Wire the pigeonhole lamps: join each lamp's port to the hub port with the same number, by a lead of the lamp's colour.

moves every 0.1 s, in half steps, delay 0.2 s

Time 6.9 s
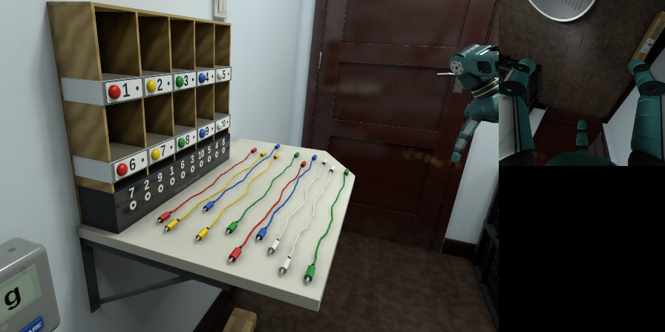C521 R653563460500600500416500555148t500416653i573542653m427542653e653493406

hold
R491500495508494499500
R478500486517484494500
R463500462529476491500
R449496431538472492500
R444492407541474493500
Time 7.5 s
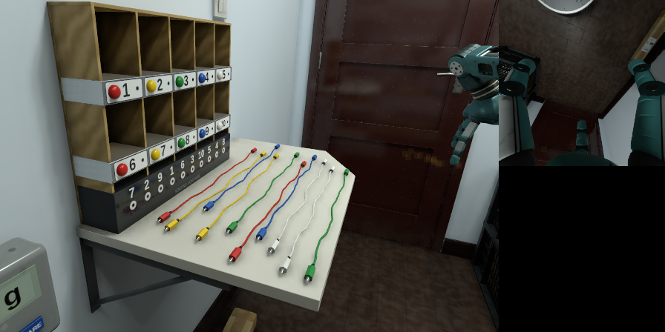C521 R650563458502600509412498548148t500416653i573542653m427542653e652496401

R445492393536478497500
R448498390530482504500
R451502388524482509500
R450504391519482513500
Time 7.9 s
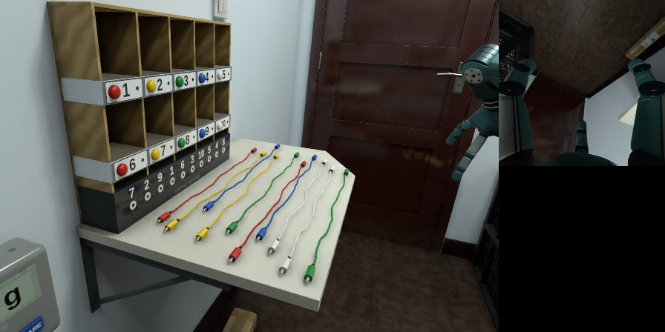C521 R638561438502593537405491529148t500416653i573542653m427542653e657505372

R445504393514480516500
R440504393508478518500
R439504396505476520500
R440504398500474520500
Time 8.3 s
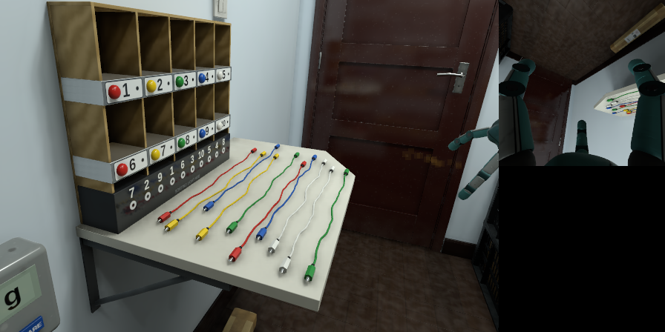C521 R626562415488586549403479513148t500416653i573542653m427542653e672505357

R440504398496474520500
R445504393493474519500
R452502390490474516500
R463500385489474514500
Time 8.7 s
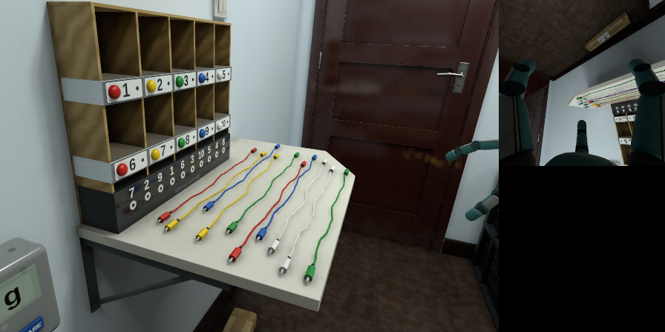C521 R612562392467582546406465495148t500416653i573542653m427542653e680504361

R472498381488474512500
R483496380486474513500
R492492381486474513500
R494488382487478515500
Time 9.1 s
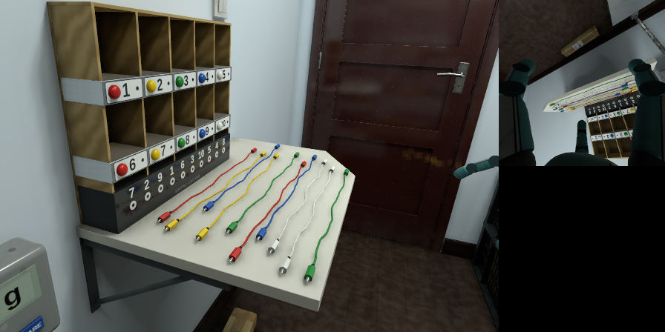C521 R605561367451581533413455480148t500416653i573542653m427542653e680504368

R490484381486482517500
R482482383485486520500
R475482388483492521500
R473484402482498519500
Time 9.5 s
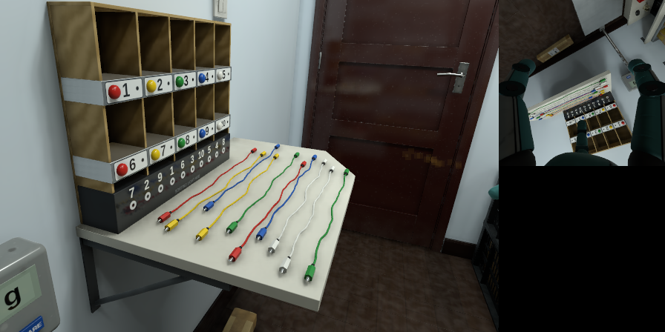C521 R603558341437576517423442472148t500416653i573542653m427542653e674504373

R480488428486500513500
R488494455491500509500
hold
R499498498
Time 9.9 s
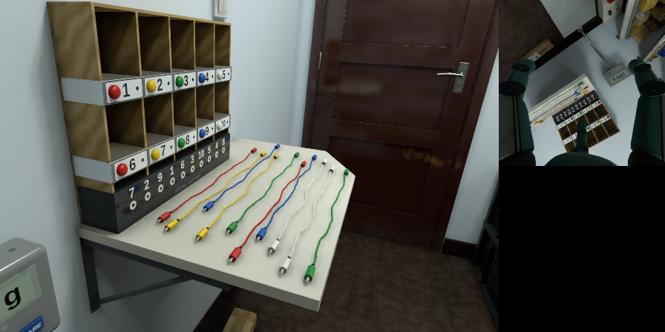C521 R598555322428568509432430478148t500416653i573542653m427542653e666505368

hold
R500500500
B502500500
B509500499
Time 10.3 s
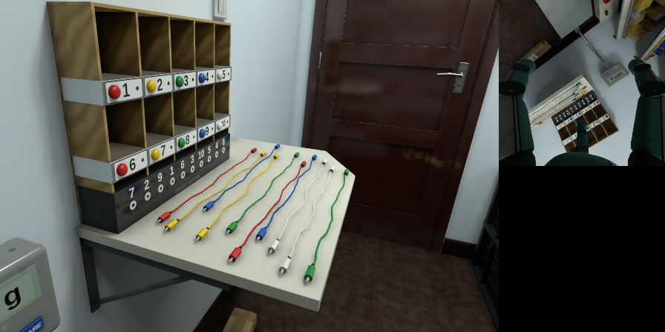C521 R597554321427568508432429479148t500416653i573542653m427542653e666505367

B518500497
B527500495
B536500493
B544500492
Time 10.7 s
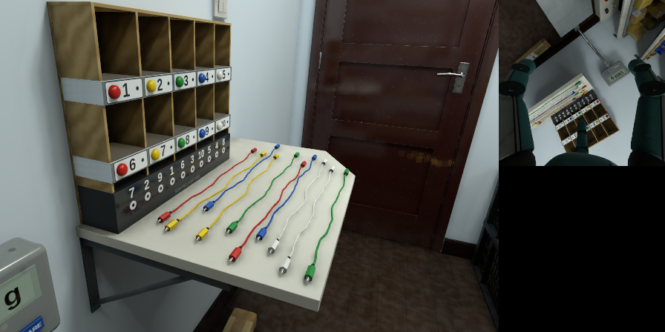C521 R593554324427568508433429479148t500416653i573542653m427542653e662505369

B551500491
B558499490
B562499489
B566499490
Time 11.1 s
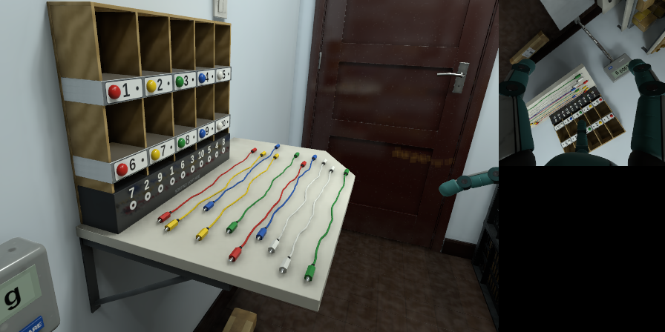C521 R575554337427568510432429481148t500416653i573542653m427542653e647505379

B568499491
B569499490
B568499490
B566499490
